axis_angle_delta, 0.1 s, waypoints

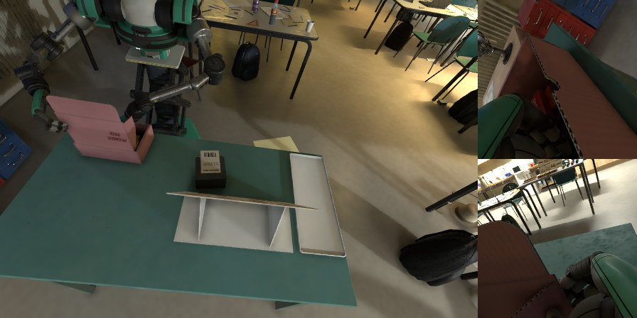R 630 -101 967, 12 84 -53, 99 -13 1, 8, tips 15 42 119, 20 63 123, 4 66 123, -12 69 122, -27 71 110. L 557 16 810, 38 -1 -93, 4 100 0, 0, tips 13 -40 123, 22 -48 124, 4 -52 125, -13 -51 122, -28 -53 109. Base. Camera 1165 472 1557, -62 6 -78, -7 99 13

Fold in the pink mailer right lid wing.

right position: 0.4 0.8 -0.1; rotation: 0.06 0.21 -0.98 0.2; gripper: 0.0; thumb: 0.2 1.3 -0.4; index: 0.0 -1.4 -0.3; middle: 0.1 -0.8 -0.1; ring: 0.0 -0.8 0.0; little: 0.0 -0.9 0.0
left position: -0.1 0.2 -0.7; rotation: 0.67 0.60 0.43 0.5; thumb: 0.1 -0.2 -0.1; index: 0.1 -0.4 0.1; middle: 0.0 0.0 0.0; ring: 0.0 -0.1 0.0
base: 0.0 0.0 0.0
